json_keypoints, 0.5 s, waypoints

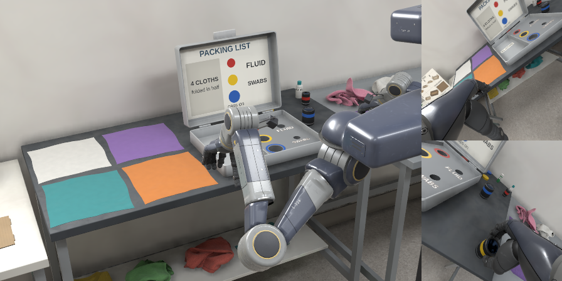R 566 -282 45, 0 0 -100, 100 0 0, 33, tips 15 23 124, 24 72 125, 6 71 125, -10 40 61, -21 39 55. L 328 399 173, 0 0 -100, -100 0 0, 96, tips 15 12 123, 21 -106 124, 4 -106 125, -13 -107 122, -28 -104 102. Base. Camera -828 966 924, 81 -37 -45, -43 -90 -3
{"right": {"points": [565.8, -282.4, 165.3, 539.6, -282.5, 45.2, 592.9, -282.5, 45.4], "thumb": [15.0, 23.5, 124.0], "index": [23.9, 72.2, 125.1], "middle": [5.9, 71.3, 124.8], "ring": [-9.7, 39.8, 60.8], "little": [-20.7, 39.4, 55.0]}, "left": {"points": [328.8, 399.5, 292.9, 270.5, 399.5, 173.0, 386.5, 399.5, 172.7], "thumb": [15.1, 12.0, 123.1], "index": [21.1, -105.7, 124.2], "middle": [4.0, -106.2, 125.3], "ring": [-12.5, -106.9, 121.5], "little": [-28.1, -104.4, 102.2]}, "base": [0.0, 0.0, 0.000]}

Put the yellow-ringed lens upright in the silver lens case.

{"right": {"points": [566.6, -282.2, 175.7, 547.1, -282.2, 55.7, 585.4, -282.2, 55.6], "thumb": [17.0, 43.6, 118.8], "index": [22.6, 61.2, 122.4], "middle": [5.9, 62.1, 121.9], "ring": [-9.6, 40.8, 56.8], "little": [-21.1, 40.4, 52.4]}, "left": {"points": [329.0, 400.0, 303.5, 270.6, 400.1, 183.7, 386.6, 400.0, 183.4]}}
